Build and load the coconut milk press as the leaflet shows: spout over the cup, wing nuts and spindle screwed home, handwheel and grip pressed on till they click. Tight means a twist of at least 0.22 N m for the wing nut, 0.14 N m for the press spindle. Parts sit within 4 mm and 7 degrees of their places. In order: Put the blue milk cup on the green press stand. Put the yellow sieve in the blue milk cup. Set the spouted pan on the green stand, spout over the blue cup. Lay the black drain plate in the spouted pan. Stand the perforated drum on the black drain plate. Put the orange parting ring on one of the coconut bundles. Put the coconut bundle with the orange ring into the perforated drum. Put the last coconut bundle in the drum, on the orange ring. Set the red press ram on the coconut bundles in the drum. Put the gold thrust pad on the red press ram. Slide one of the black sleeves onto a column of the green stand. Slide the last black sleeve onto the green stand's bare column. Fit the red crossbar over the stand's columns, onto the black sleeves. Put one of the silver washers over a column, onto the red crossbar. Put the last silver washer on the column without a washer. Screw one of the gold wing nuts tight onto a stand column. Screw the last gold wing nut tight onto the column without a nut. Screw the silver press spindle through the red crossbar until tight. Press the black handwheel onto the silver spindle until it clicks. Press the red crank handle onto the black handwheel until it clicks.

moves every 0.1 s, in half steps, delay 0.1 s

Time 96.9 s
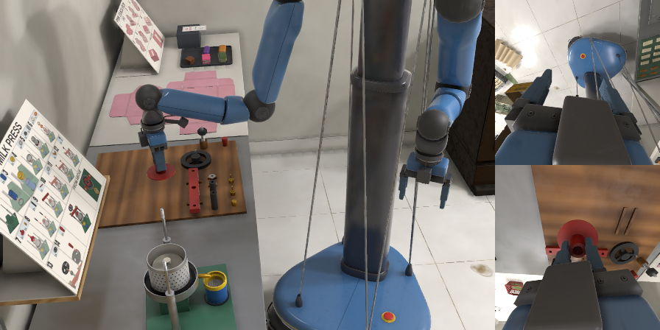C534 R423744610500600501466499594031e499704627 L604741554500600500410500543094e639696625

R507476391
R504476393
R499474392
R496472394
R492472395
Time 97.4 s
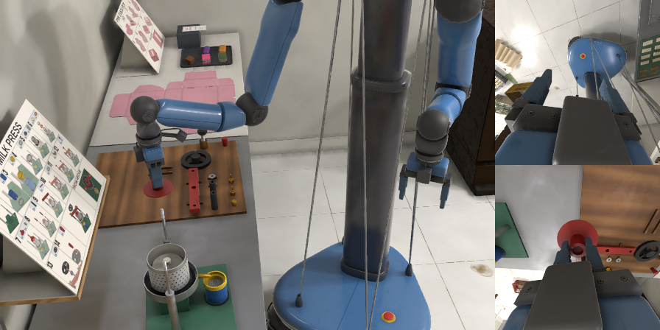C534 R425738581500600501466499594031e493701616 L604741554500600500410500543094e639696625

R489470394
R487470395
R484470396
R484468398
R486468398
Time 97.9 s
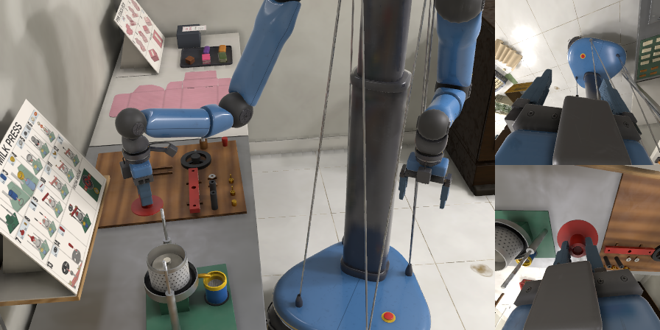C534 R421731552500600501466499594031e482692600 L604741554500600500410500543094e639696625

R488468397
R494468396
R510472399
R529478402
R552488412
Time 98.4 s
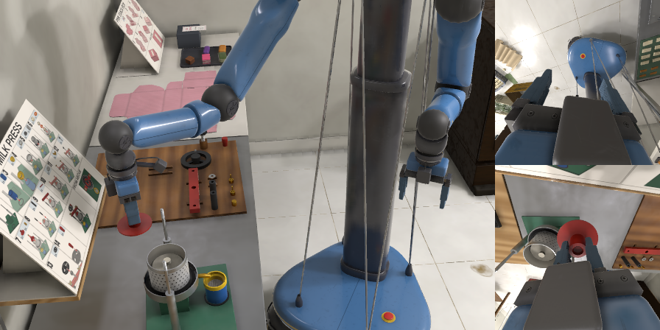C534 R420723524500600501466499594031e475675581 L604741554500600500410500543094e639696625

R571496426
R574504444
R567510462
R548514480
R527514491
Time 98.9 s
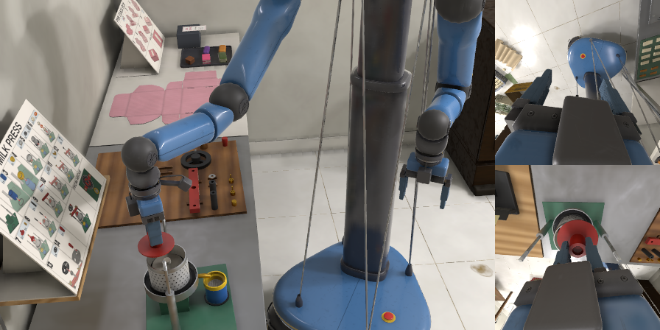C534 R437723505500600500466500594031e482671571 L604741554500600500410500543094e639696625

R512510497
R506504498
R502500499
hold
hold
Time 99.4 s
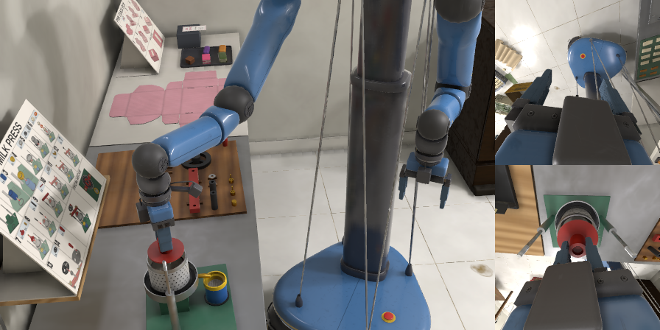C534 R441725504500600500466500594031e484672571 L604741554500600500410500543094e639696625

hold
hold
R499506498
R499514498
R499516498
R500514500
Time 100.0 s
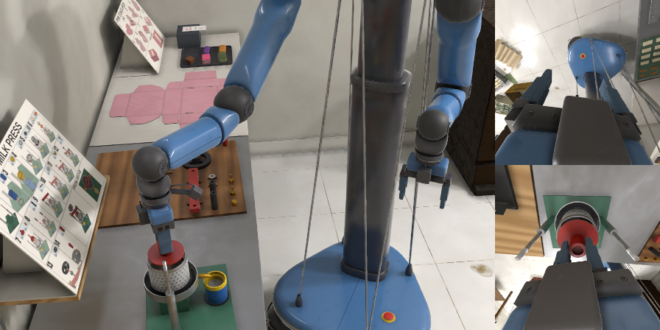C534 R441727504500600500466500594031e484672571 L604741554500600500410500543094e639696625

R500512500
R501514502
R500520500
R500524500
R502520499
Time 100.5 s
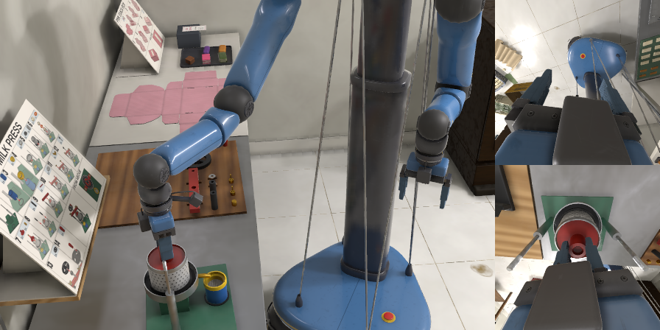C534 R441733504500600500466500594031e484672571 L604741554500600500410500543094e639696625

R502512499
R501506502
hold
hold
R500498500
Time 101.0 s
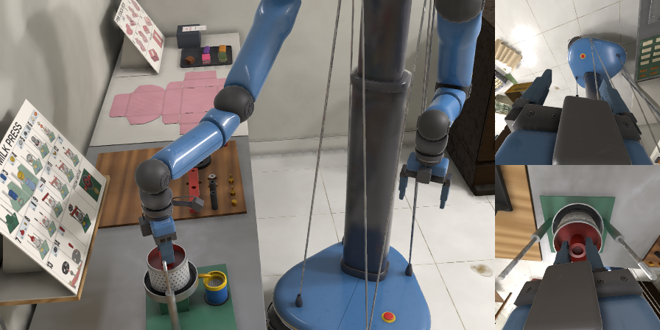C534 R441735504500600500466500594031e484672571 L604741554500600500410500543094e639696625

R500500500500500500513
hold
hold
hold
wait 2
R500496500
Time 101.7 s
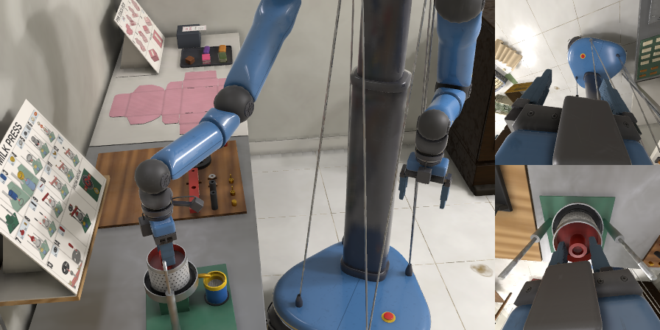C534 R441735504500600500466500594044e484672571 L604741554500600500410500543094e639696625

R500478500
R503458503
R518440518500502500500
R534436536500506500500
R548470560502510499500
